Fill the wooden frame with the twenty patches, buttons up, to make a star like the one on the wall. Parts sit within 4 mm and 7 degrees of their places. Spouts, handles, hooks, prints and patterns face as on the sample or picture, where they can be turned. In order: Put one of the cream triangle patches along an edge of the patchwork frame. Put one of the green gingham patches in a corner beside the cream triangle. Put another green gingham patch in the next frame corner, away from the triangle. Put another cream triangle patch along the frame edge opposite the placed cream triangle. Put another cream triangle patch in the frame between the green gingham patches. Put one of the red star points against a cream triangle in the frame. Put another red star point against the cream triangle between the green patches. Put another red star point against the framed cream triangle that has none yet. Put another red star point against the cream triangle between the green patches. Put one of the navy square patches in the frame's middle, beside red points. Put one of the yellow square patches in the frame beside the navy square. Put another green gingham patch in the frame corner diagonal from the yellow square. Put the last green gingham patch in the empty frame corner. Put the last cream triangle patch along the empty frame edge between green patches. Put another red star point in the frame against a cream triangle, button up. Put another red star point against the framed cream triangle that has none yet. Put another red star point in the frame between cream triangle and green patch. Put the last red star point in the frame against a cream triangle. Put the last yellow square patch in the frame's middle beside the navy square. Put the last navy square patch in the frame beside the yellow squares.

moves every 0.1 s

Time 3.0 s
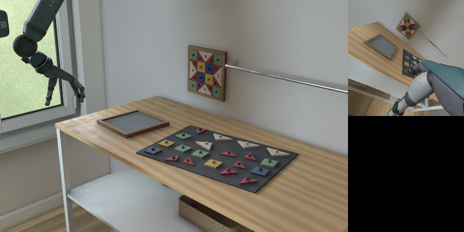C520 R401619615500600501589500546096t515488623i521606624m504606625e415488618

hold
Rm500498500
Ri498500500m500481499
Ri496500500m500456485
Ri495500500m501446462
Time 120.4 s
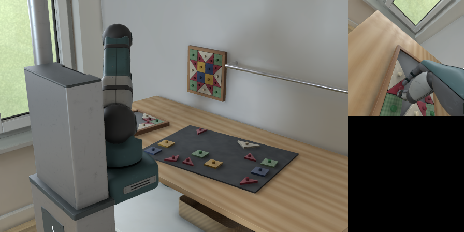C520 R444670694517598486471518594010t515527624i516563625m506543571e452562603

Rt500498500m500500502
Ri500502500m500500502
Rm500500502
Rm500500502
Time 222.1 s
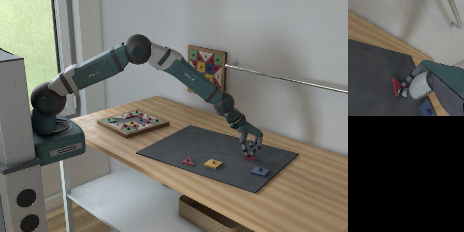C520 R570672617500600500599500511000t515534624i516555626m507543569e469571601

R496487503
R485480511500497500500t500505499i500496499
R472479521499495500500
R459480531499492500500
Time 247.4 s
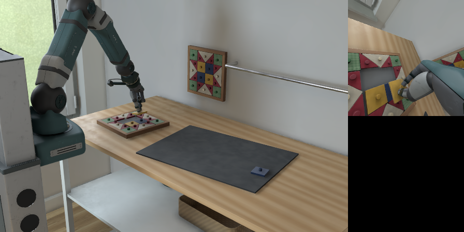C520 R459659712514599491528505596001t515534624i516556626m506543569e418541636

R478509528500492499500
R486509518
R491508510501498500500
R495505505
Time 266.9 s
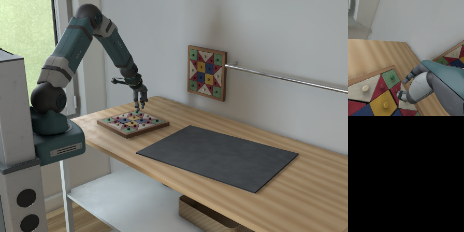C520 R460664730500600500545500589013t515527624i515567625m507543574e421550646

R503508494
R504511492500501500500
R504512492500501500500
R503510495500501500500
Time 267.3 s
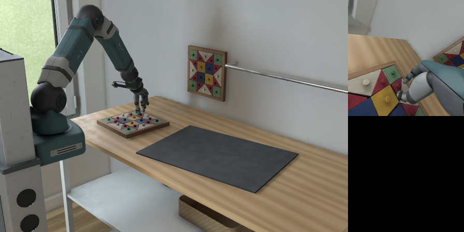C520 R461668727500600500547500588013t515527624i515567625m507543574e422551647

R501508498
R499504500
R498502499
R497500499
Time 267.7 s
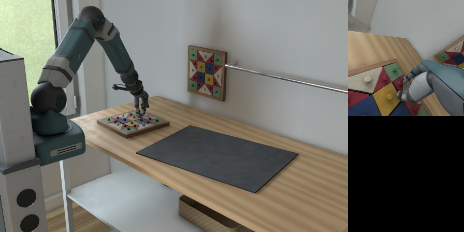C520 R461671727500600500547500588013t515527624i515567625m507543574e423552647

R497500499500499500500
hold
hold
hold
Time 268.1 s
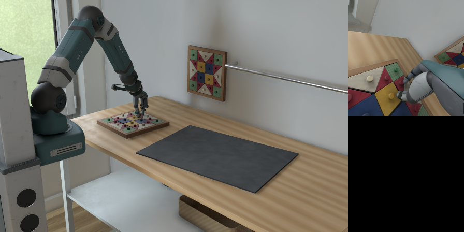C520 R460671726500600500547500588013t515527624i515567625m507543574e423552647

hold
R501498500
R502496500
R502493500
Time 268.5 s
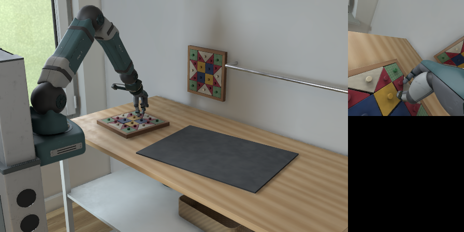C520 R461670726500600500547500588013t515527624i515567625m507543574e423552647

R501491500
R501489500
R501488500
R500491500
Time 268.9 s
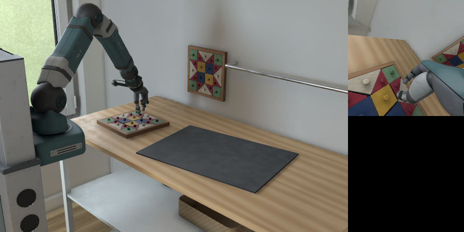C520 R461665726500600500547500588013t515527624i515567625m507543574e422550645

R500494500
R500497500
hold
hold
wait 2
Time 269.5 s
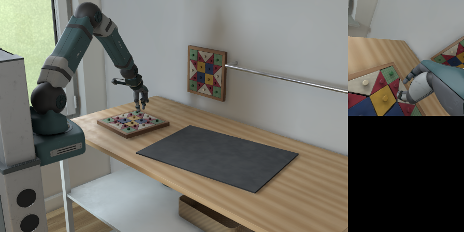C520 R461664726500600500547500588013t515527624i515567625m507543574e421549645

R498498494500501500500
R495497487
R492496477
R489497469500501500500
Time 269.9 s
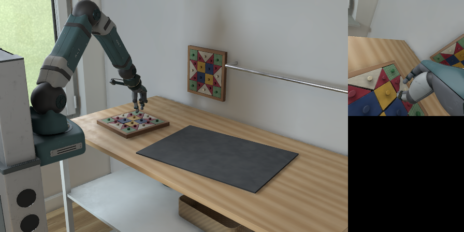C520 R459663722500600500547500588013t515527624i515567625m507543574e420546641

R487499464
R487501464500501500500
R490502470
R492502477499501501500
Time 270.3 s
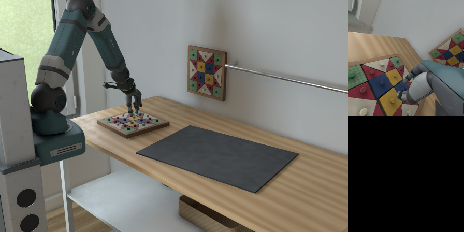C520 R454663707501600501549499587013t515527624i515567625m507543574e417540634

R495503485
R497504490
R498503495500500500500
hold
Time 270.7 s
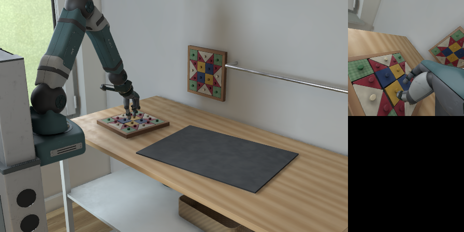C520 R452664703500600500550500587013t515527624i515567625m507543574e417539633

R500499500
hold
hold
hold
R501505498
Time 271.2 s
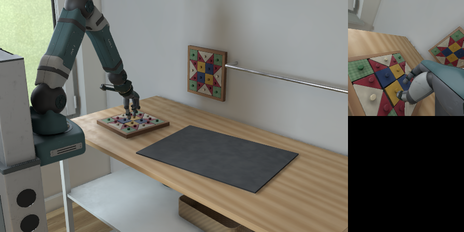C520 R452664703500600500550500587013t515527624i515567625m507543574e416539633

R502509495500501500500
R503512494
R503511495500501500500
R502510496
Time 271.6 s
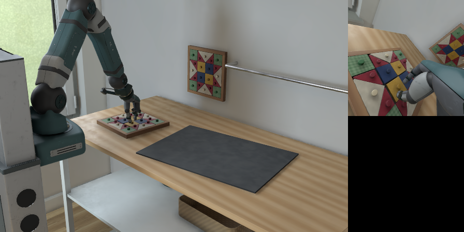C520 R453668701500600500551500586013t515527624i515567625m507543574e418540635

R501508498
R500505499
R499502499
R498500499
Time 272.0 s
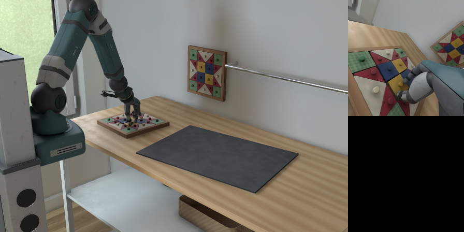C520 R453671700500600500551500586013t515527624i515567625m507543574e419542636

R498500498
R498500499
hold
hold
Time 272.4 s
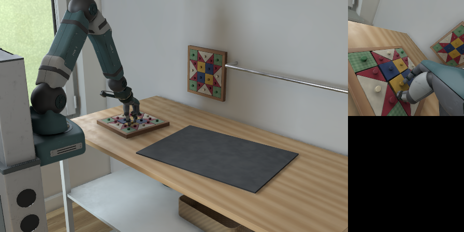C520 R452671700500600500551500586013t515527624i515567625m507543574e419541636

hold
R501498501
R502496501
R502493501
R501491500
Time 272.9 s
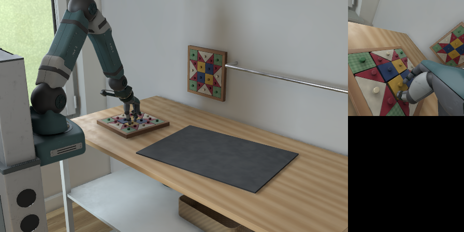C520 R453669700500600500551500586013t515527624i515567625m507543574e419541635

R501489500
R501489500
R500491500
R500493500
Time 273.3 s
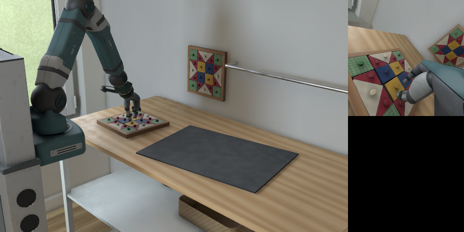C520 R453665700500600500551500586013t515527624i515567625m507543574e417539632

hold
hold
hold
hold
hold
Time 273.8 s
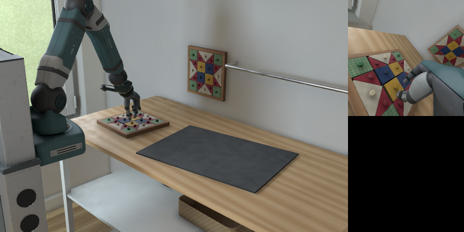C520 R453664700500600500551500586013t515527624i515567625m507543574e417538632

R500492500
R499483499
R496469496
R492461491
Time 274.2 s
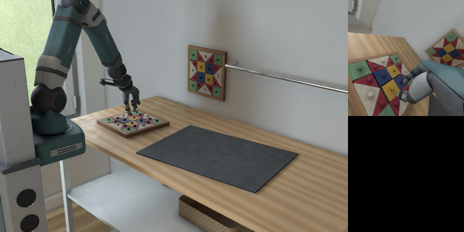C520 R452655699500600500551500586013t515527624i515567625m507543574e414535627

R484459483500499500500
R477466476500498500500
R477477476500498500500
R481488480499498500500
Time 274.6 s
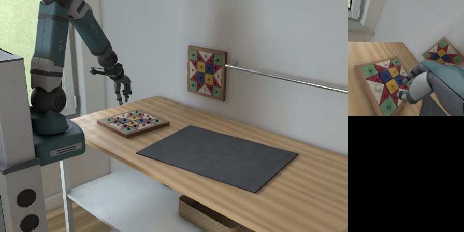C520 R444643690500600501549499587013t515527624i515567625m507543574e404528610

R486496487
R490498491499499500500
R494499495
R498500498500500500500
